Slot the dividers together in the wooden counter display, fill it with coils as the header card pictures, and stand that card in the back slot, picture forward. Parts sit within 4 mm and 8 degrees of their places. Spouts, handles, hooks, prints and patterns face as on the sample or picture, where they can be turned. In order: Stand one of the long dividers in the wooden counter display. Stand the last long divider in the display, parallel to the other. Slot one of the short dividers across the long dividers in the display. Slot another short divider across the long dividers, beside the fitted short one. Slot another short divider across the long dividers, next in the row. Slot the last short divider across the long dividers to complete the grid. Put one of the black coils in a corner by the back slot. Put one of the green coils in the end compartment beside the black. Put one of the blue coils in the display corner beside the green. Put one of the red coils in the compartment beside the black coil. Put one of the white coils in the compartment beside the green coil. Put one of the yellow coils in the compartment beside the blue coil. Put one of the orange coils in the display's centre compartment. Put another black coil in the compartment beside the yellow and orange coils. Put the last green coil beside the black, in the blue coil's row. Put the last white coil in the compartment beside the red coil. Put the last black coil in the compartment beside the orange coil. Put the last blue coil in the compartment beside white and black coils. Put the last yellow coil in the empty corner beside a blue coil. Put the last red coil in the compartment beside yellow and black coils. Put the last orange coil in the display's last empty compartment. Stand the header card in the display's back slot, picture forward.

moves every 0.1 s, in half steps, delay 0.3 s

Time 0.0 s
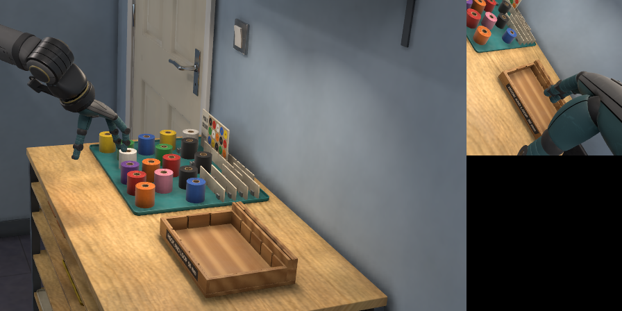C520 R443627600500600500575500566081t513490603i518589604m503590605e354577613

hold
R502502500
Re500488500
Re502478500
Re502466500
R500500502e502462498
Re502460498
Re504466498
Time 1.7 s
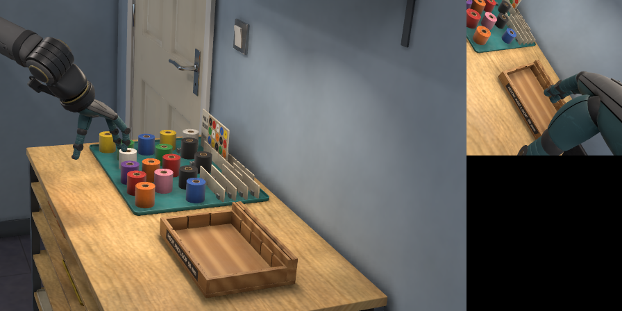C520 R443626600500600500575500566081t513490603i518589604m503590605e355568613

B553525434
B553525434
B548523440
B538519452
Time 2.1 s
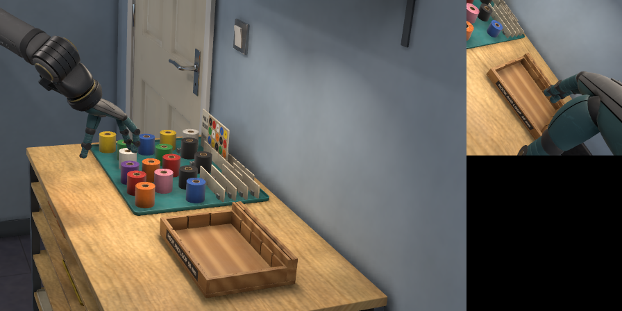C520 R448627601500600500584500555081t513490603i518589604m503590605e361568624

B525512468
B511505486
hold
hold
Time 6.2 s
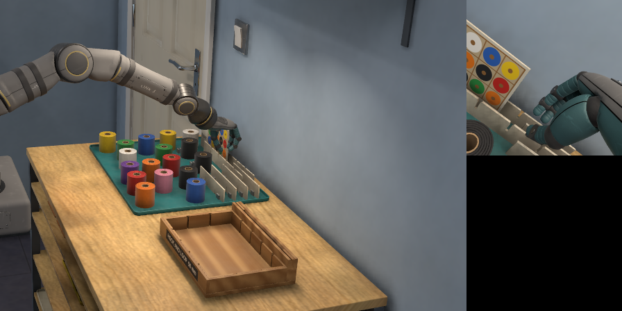C520 R504676750511596527590479538013t513526604i517552605m503552605e412614689

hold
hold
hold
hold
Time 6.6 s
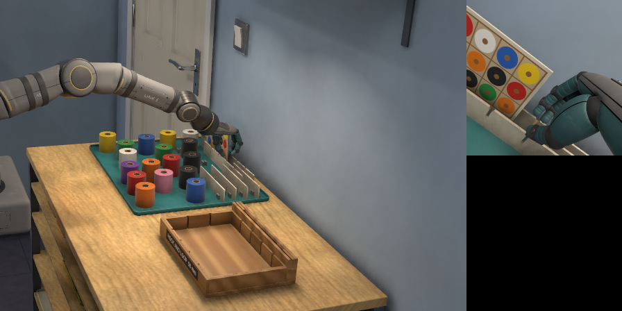C520 R505680753512595528590478538013t513526604i517552605m503552605e413617690

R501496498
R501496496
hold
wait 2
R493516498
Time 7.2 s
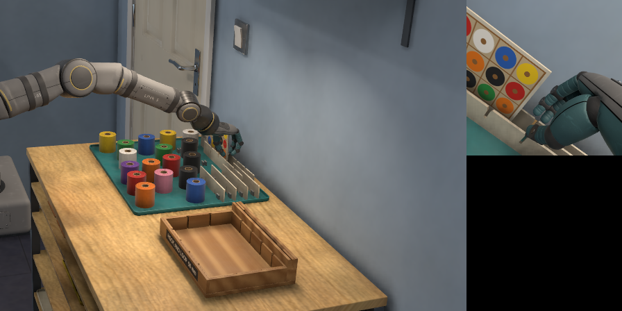C520 R505679753512595528590477538013t513526604i517552605m503552605e413617689

R487532499500498500500t500502500i500497500m500498500
R487544499t500505500i500495500m500495500
R494542499i500495500
R498530499t500504500i500494500m500495500
Rt500504500i500494500m500495500
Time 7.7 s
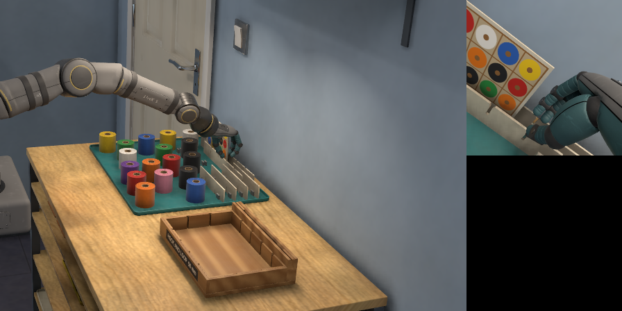C520 R505682753512595528590477538012t513527604i517551605m503552605e413617689

R500504498t500504500m500495500
Rt500501500i500497499m500500499
Rt500504498i500496498m500500499
Ri500498498
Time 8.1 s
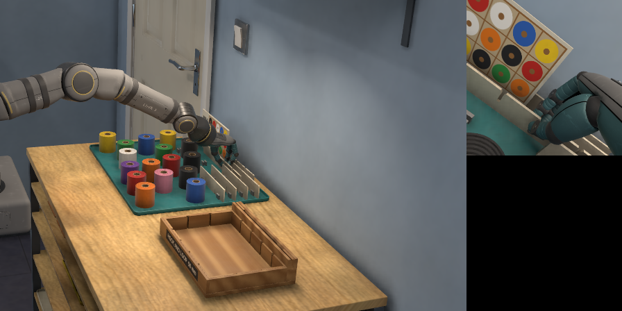C520 R504687753512595528590477538001t513532605i518545606m503545606e414619689

hold
hold
R501476498
R501450496
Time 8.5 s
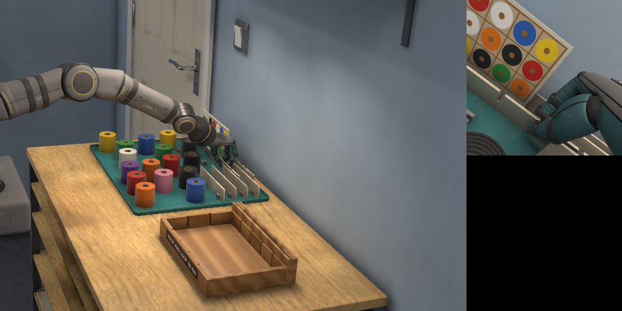C520 R504687753512595528590477538000t513530605i518542605m503545605e414619689

R503416487
R504404472499500502500
R507416435
R510442397499500504500
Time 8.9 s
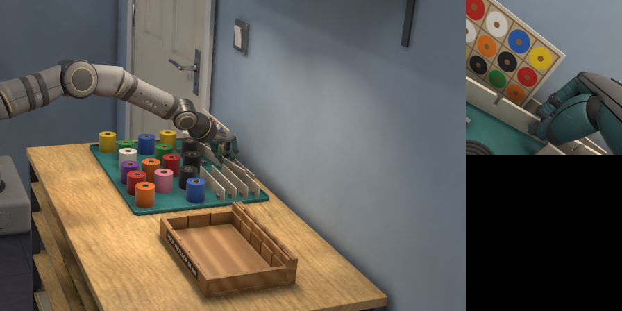C520 R504681752512595528590477538000t512531604i518542605m503545605e413615689

R511470368499500504500
R509484358499500506500
R508492356498500507500
R510494354498498507500e510462407
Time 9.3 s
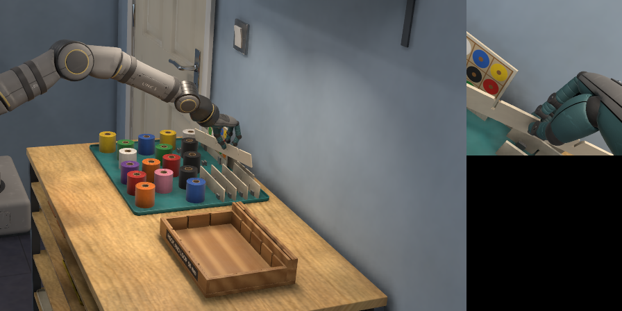C520 R505670741511596527590479538000t512531604i517542605m503545605e413605683

R510496354498498507500t502505499i500501500m500498499
R512496353
R512498355498500507500
R512496353
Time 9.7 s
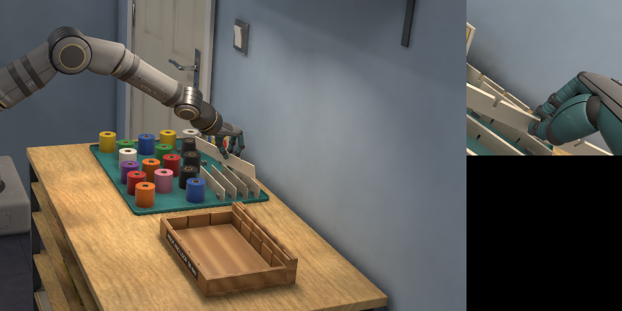C520 R506669717508596526591482539000t512531604i517542605m503545605e415596666

R512498355498500507500
R510496354499500506500
R510496356498500507500
R510496356498500507500
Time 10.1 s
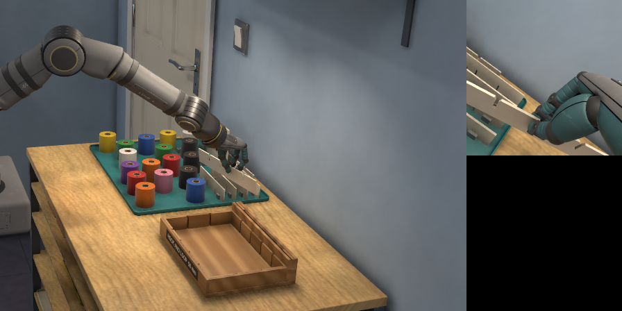C520 R508669692505597525591485539000t513531605i517542605m503545605e416593652

R512498355
R512498355499500506500
R512498353499500506500
R510498354498500507500
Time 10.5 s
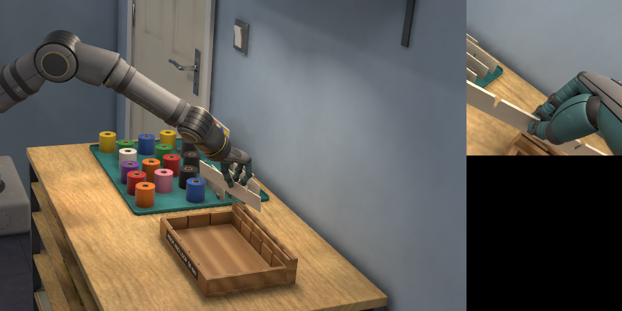C520 R510668668501597524591489539000t513531605i517542605m503545605e416593642

R511504357497500505500
R511512366497500505500
R508532397
R505546435
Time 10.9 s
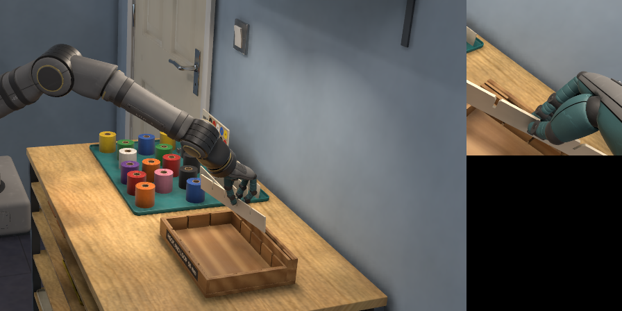C520 R512668640497597523592493539000t513531605i517542605m503545605e418600631

R501540471
hold
hold
R500502500
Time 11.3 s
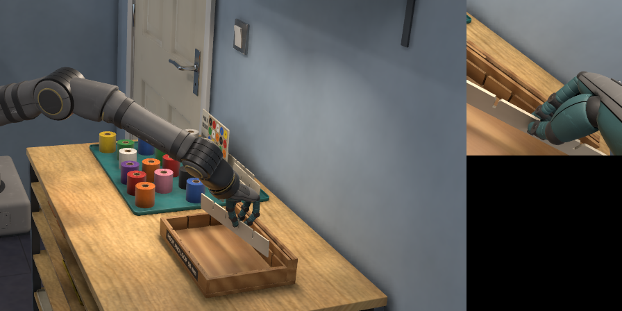C520 R513674626496597523592495540000t513531605i517542605m503545605e420609625

hold
hold
R500500502500506502500
R502500501500510502500
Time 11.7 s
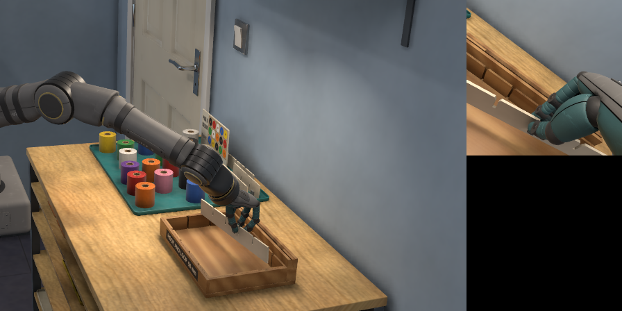C520 R513675626496597523592495539000t513531605i517542605m503545605e420610625

R502500501500514502500
R502500501500516502500
R502502501500516502500
R502502501500514500500
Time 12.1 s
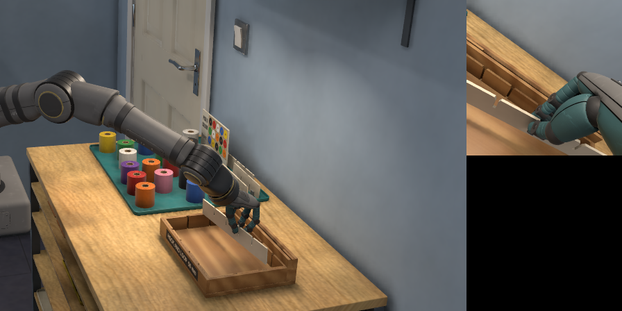C520 R513675626496597523593495535000t513531605i517542605m503545605e420609625

R502508501500510500500
R502510500
R500510500498502500500
hold
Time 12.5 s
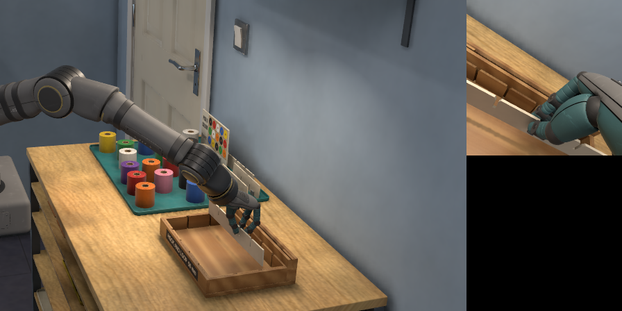C520 R514676626498597523596496527000t513531605i517542605m503545605e420606626

hold
hold
hold
hold
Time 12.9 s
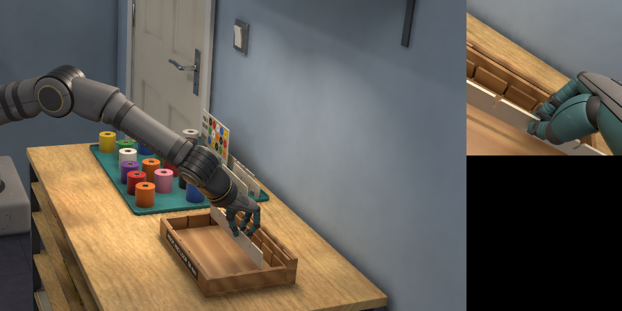C520 R514677626498597523596496526000t513531605i517542605m503545605e420607627

R500498502
R499500502
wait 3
R500500502502500500500
R499502502
R499506502504500501500
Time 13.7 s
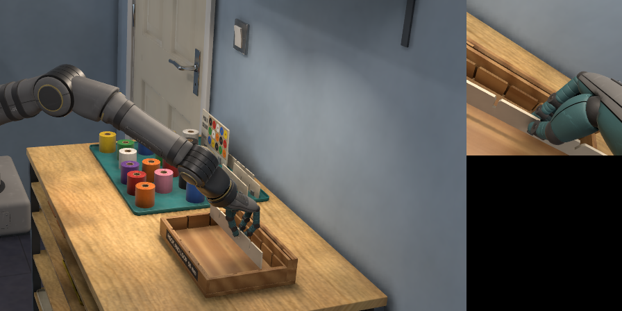C520 R514677626498597523596496527000t513531605i517542605m503545605e420606627

R500510500
R500510500
R500506500502500501500
hold
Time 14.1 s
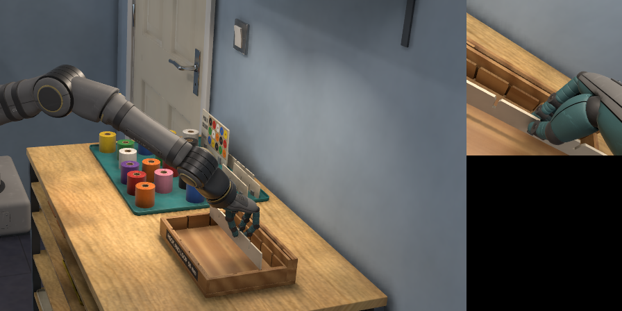C520 R513678627497597524596496526000t513531605i517542605m503545605e420607626

hold
hold
R500512500
R500524500
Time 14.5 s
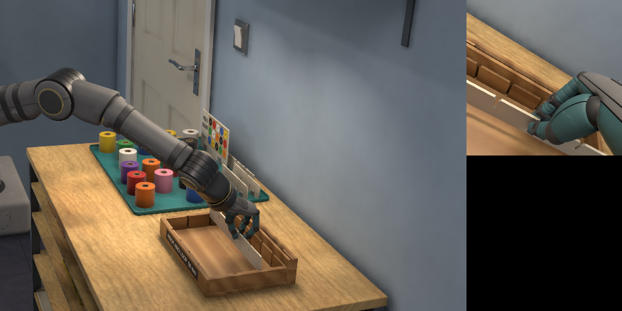C520 R513679627497597525596496526000t513531605i517542605m503545605e420608626

R500536500
R500536500
R500526502
hold
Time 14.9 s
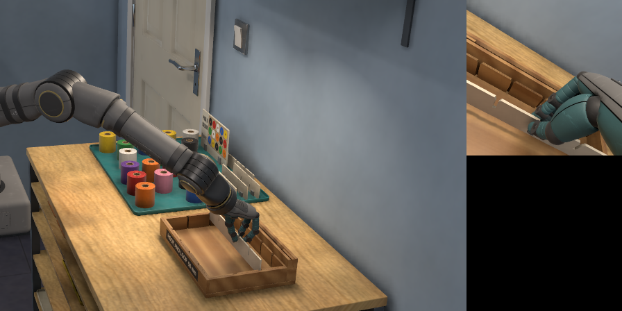C520 R513682626497597525596496526000t513531605i517542605m503545605e421610625

hold
hold
R500500500t501503499m500499500
Rt500499500m500500501
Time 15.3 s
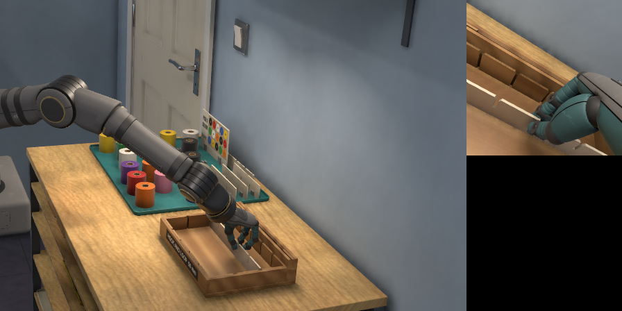C520 R513685627497597525596496526000t513531605i517542605m503545605e421611625

Rm500501500
Rt500499500i500502501m500502500
Rt500498500i500504501m500503500
R500498500t500497500i500505501m500504500
Rt500495500i500513500m500506500
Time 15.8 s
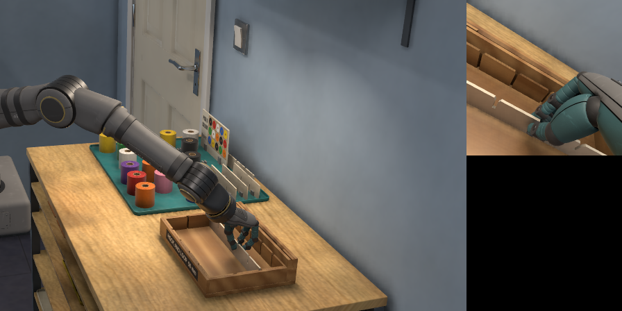C520 R513685627497597525596496526002t512529605i517541605m503545605e421611625

Rt500497500i500514501
Rt501500500i500507499
hold
R500480502
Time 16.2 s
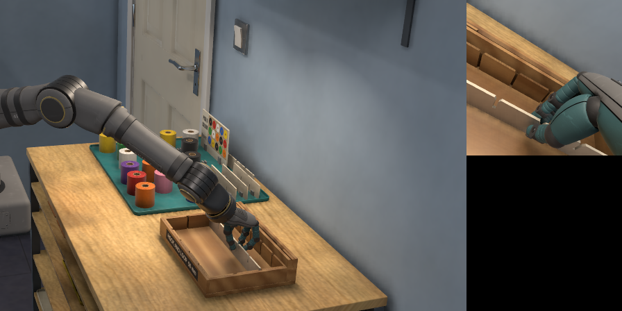C520 R513685627497597525596496526009t512526605i517546606m503549605e421611625

R499452504t500501500i500499500
R501436531500498498500
R502436567499498496500
R505456606499496494500
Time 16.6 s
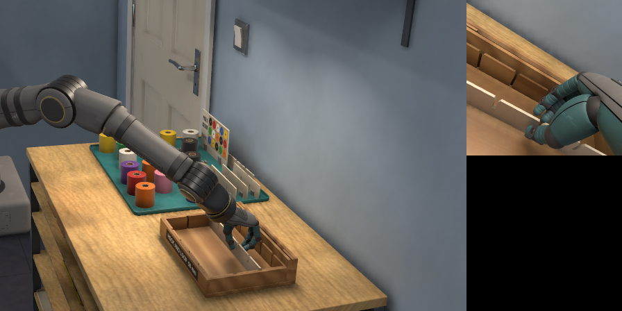C520 R513685627497597525596496526014t513526605i517553606m503552605e421611625

R505474631498496492500
R505490641498494490500
R504496645498494490500
R506500643498494490500
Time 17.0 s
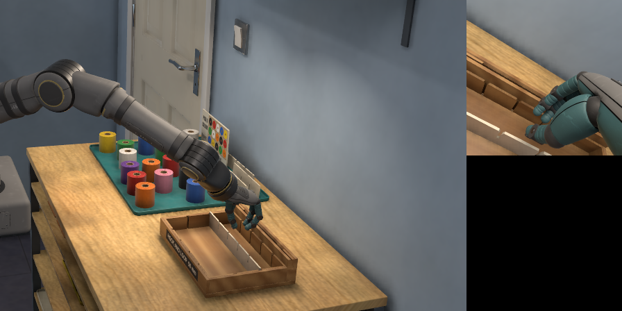C520 R514675635498597525596494527014t513526605i517552606m503552605e419603629

R506498643498496490500
R506500643498496490500
R504498643498496490500
R504500643498496490500
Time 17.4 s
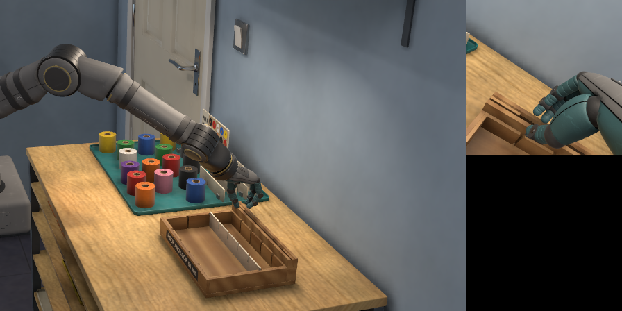C520 R515674662503597523594489531013t513526605i517552606m503552605e419598641

R506498643498494490500
R506498643498494490500
R506498643498494490500
R506498643499496488500
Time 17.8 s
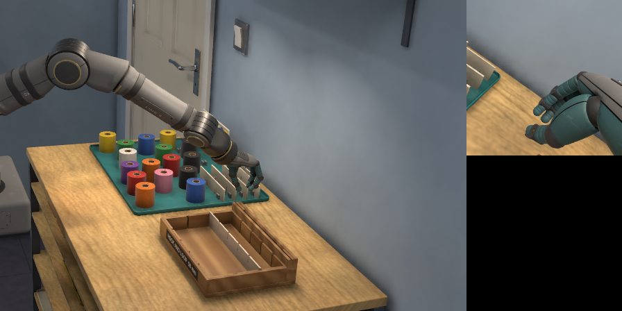C520 R516674683508597522593485533013t513526605i517552606m503552605e420598649

R506500643499496488500
R505500641498496490500
R507498640498496490500
R505508620498496490500
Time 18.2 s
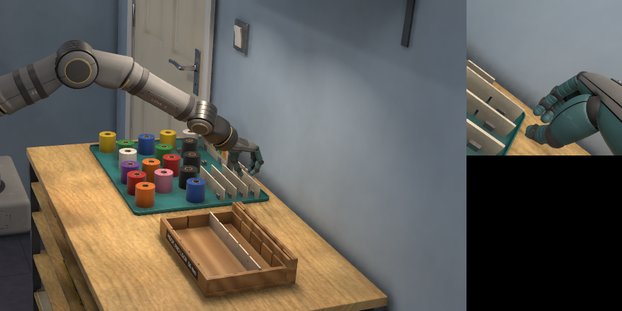C520 R517674707512597521591481536013t513526605i517552606m503552605e420602663

R501522590
R500526551
hold
hold
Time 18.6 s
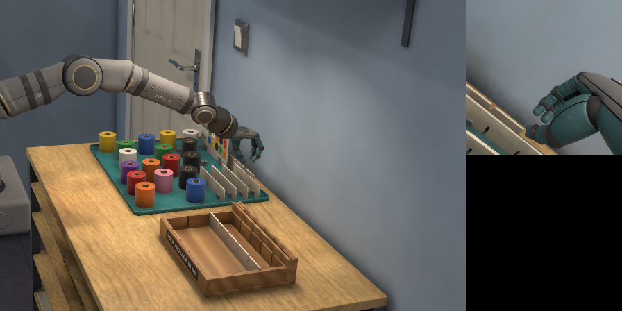C520 R519674731517596520589476539013t513526605i517552606m503552605e419613679

hold
hold
hold
hold
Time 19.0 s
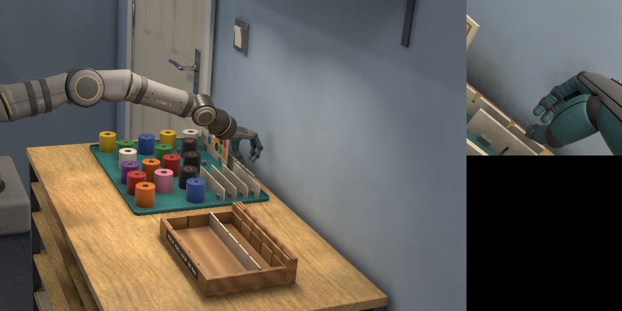C520 R518677737519596520588475539013t513526605i517552606m503552605e419620682

hold
R501498496
hold
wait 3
B500506500
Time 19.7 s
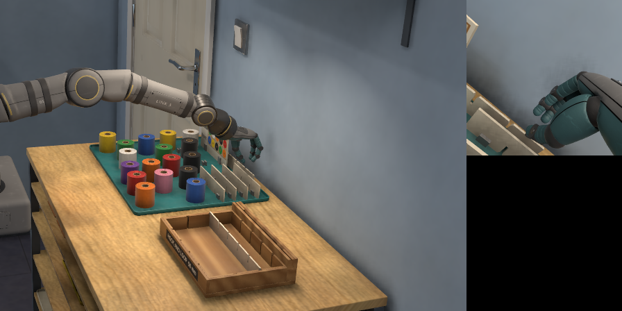C520 R519677737519596520588475539013t513526605i517552606m503552605e419620682

B501520500
B501535500
B501544500
B501541501
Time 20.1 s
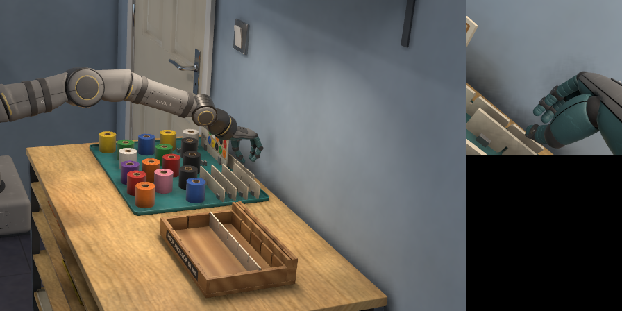C520 R518677737519596520588475539013t513526605i517552606m503552605e419620683

B501529501
hold
hold
hold
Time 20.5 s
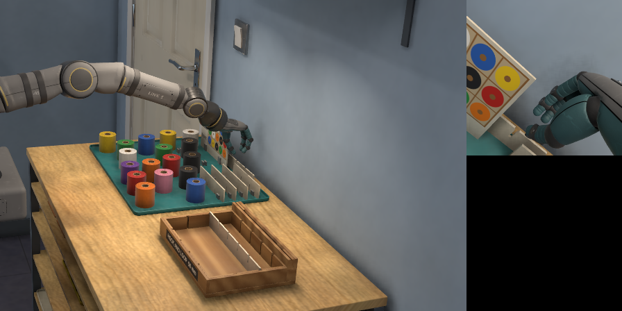C520 R512677754519596520588475539013t513526605i517552606m503552605e413620697

R498498500500498500500
hold
hold
hold
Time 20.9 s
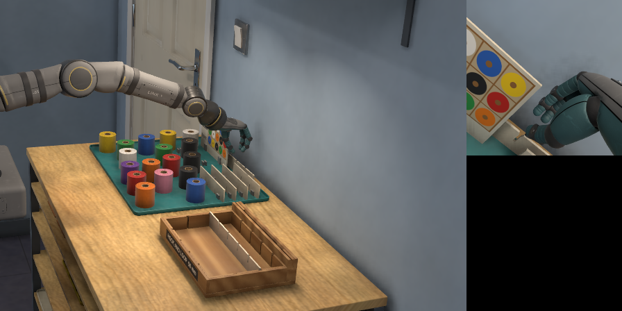C520 R512677754519596520588475539013t513526605i517552606m503552605e412620700

R500514500
R500530500
R502542500
R502542500t500504500i500496500m500498501
R502538500t500506500i500494500m500496501
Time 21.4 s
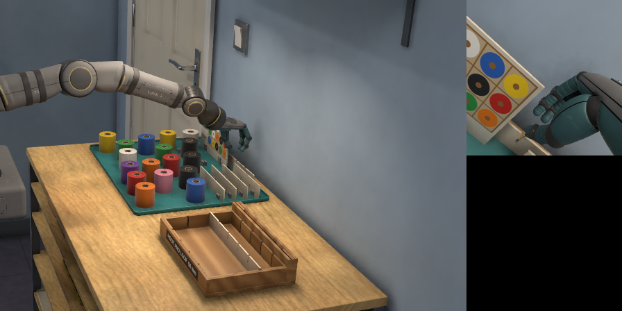C520 R511677755519596520588475540013t513526605i517552606m503552605e412620700

R500534500t500506500i500493500m500495500
R500524498t500506499i500493499m500494499
Rt500506499i500494499m500494499
Rt500501500i500498500m500495500
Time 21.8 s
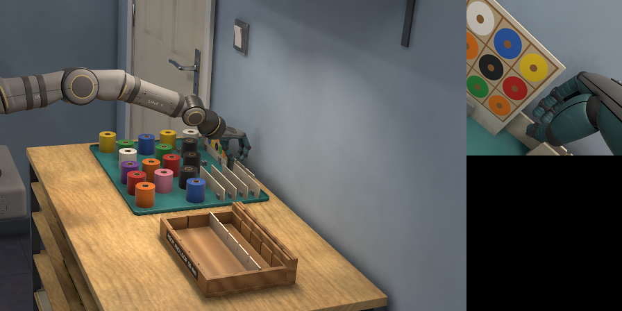C520 R512685755519596520588475540006t513530605i517548606m503550606e413626700

Rt500504498i500496498m500500499
R500502500500502500500i500495498
Ri500496498
Rt500504499
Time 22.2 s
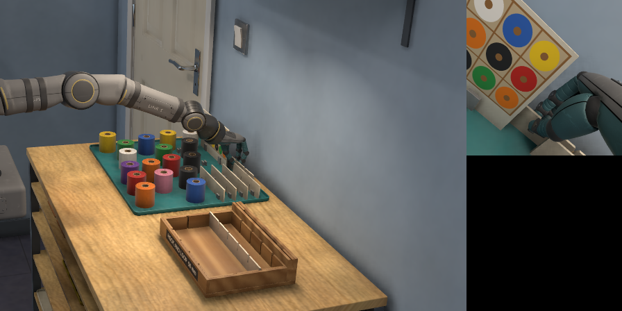C520 R511687755519596520588474540000t513533605i517545606m503545606e413627700

hold
hold
R500476498
R500450498
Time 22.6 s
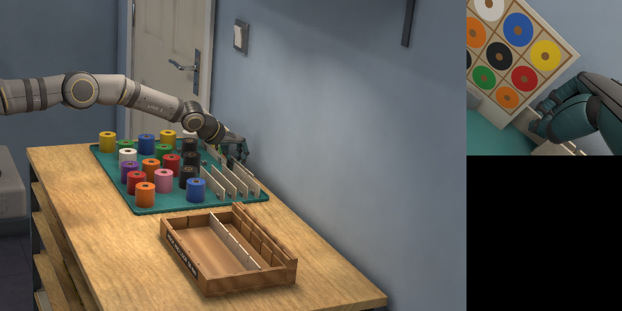C520 R511687755519596520588474539000t513533604i518545606m503546605e413627700

R502418500
R500398498
R500378498
R501366494
R499362480
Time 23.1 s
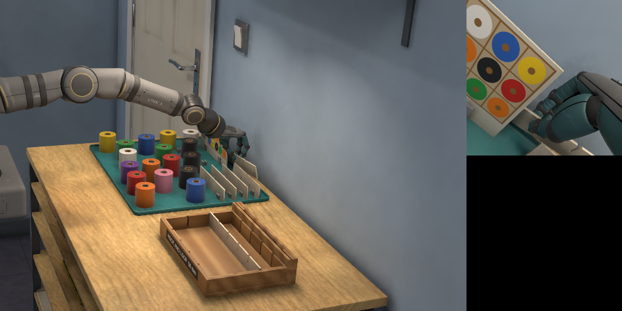C520 R512679755519596520588474539000t513533604i518545605m503546605e412620700

R497368462
R495392427499500502500
R492422399499500504500
R490462375498500507500
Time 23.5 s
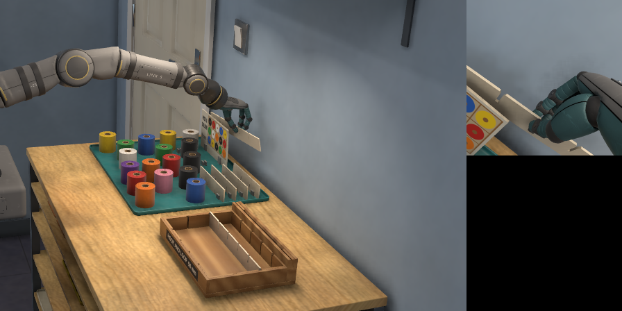C520 R512660754519596520588474539000t513533604i518545605m503546605e410613699

R488494365498500507500
R487516361498500507500
R487528361498500507500
R489530363498500507500
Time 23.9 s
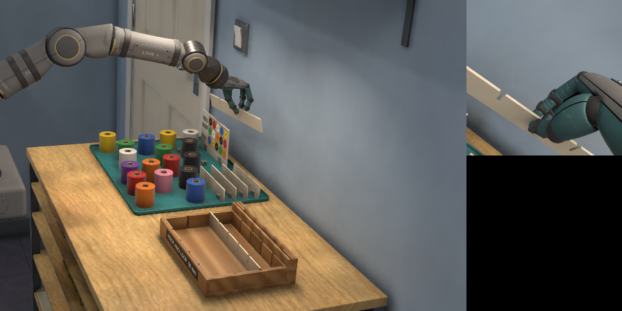C520 R510645737517597519589476539000t513533604i518545605m503546605e406595689

R489532363498500507500e497478435
R489532363498500507500
R489532361
R487532361498500507500
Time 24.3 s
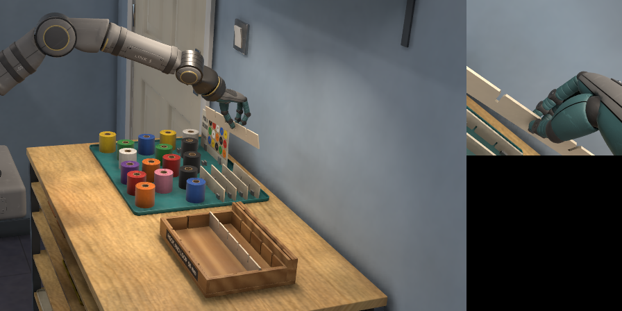C520 R508649717514597518590480540000t513533604i518545605m503547605e405590679

R489532361
R489532363498500507500
R489532363498502507500
R489532363498502507500
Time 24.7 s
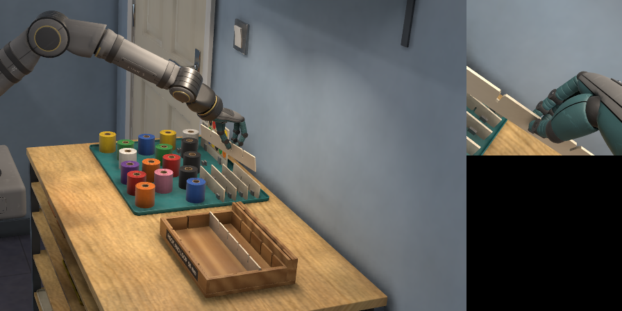C520 R506654693511598517590483540000t513533604i518545605m503547605e405588668

R488532363498502507500
R488532363498500507500t502504499
R489532363
R489532363497500505500
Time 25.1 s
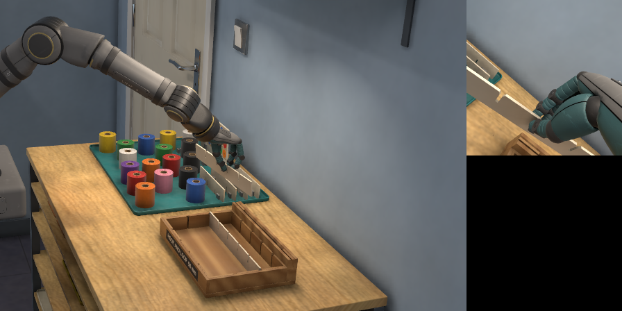C520 R504660670508598516591487539000t513533604i518545605m503547605e406590658

R489532363497502505500
R488532363498502507500
R489534369
R492538397499500504500
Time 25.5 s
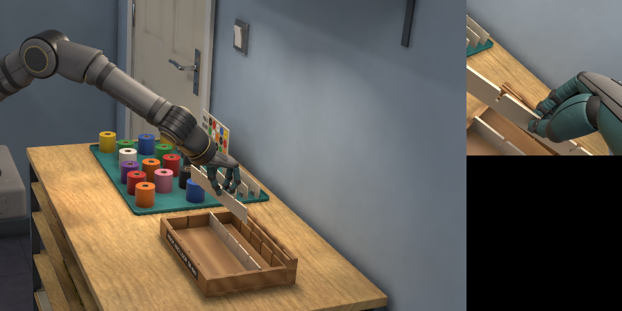C520 R502665647504599515591490540000t513533604i518545605m503546605e407595648

R494542432
R496532468
R499518488
hold
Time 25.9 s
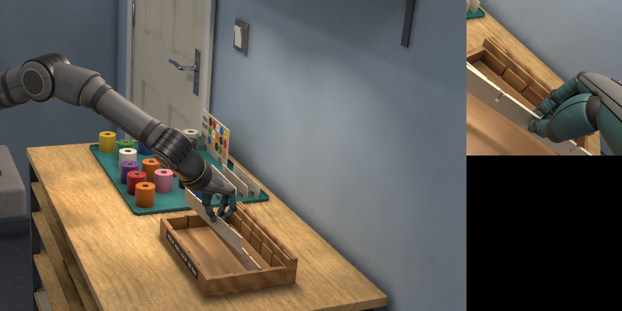C520 R501671625501599514592493539000t513533604i518545605m503546605e410605639

hold
hold
hold
hold
